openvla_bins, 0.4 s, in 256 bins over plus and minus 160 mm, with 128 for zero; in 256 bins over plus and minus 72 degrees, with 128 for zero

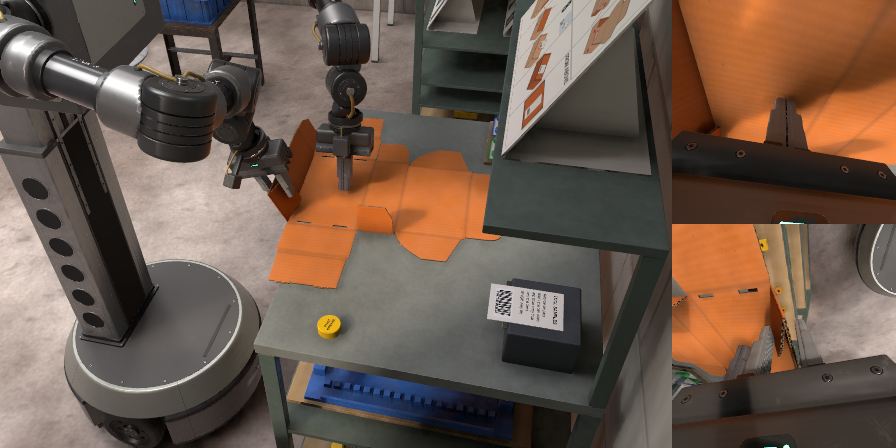R -109 -66 1350, 36 59 72, -92 11 37, 27. L 18 -84 1409, -1 89 46, 98 11 -19, 0. Base. Camera 1725, -4 -74 -67

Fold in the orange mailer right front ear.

134 125 129 128 128 128 16 128 128 128 128 128 128 12 128 128 128
